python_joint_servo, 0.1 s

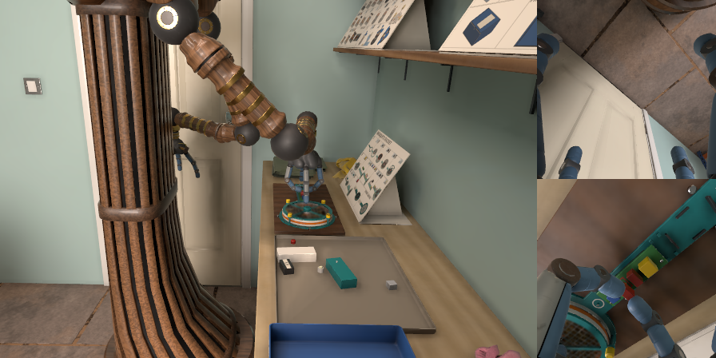R joints 4 43 -85 89 43 -94 83, 480 181 48, 0 -3 -100, 100 -1 0, 13, tips 0 -16 163, 140 0 162, 0 17 163, -141 0 162. L joints 15 27 131 118 -20 -100 -63, -117 519 0, 0 0 -100, 0 -100 0, 195, tips 0 110 179, 110 0 179, 0 -110 179, -110 0 179. Torso joints 509. Base. Camera 337 -1375 611, 0 95 -31, 100 1 2
right.servo_j([0.064, 0.758, -1.486, 1.552, 0.750, -1.639, 1.441])
right.gripper.move(0.013)
right.move_thumb(0.000, -0.016, 0.163)
right.move_index(0.140, 0.000, 0.162)
right.move_middle(0.000, 0.017, 0.163)
right.move_ring(-0.141, 0.000, 0.162)
left.servo_j([0.269, 0.466, 2.287, 2.064, -0.351, -1.738, -1.103])
left.gripper.move(0.195)
left.move_thumb(0.000, 0.110, 0.179)
left.move_index(0.110, 0.000, 0.179)
left.move_middle(0.000, -0.110, 0.179)
left.move_ring(-0.110, 0.000, 0.179)
torso.move(0.509)
base.move(0.000, 0.000, 0.000)

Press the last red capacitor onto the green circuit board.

right.servo_j([0.066, 0.754, -1.489, 1.550, 0.746, -1.636, 1.440])
right.gripper.move(0.010)
right.move_thumb(0.000, -0.015, 0.162)
right.move_middle(0.000, 0.015, 0.162)
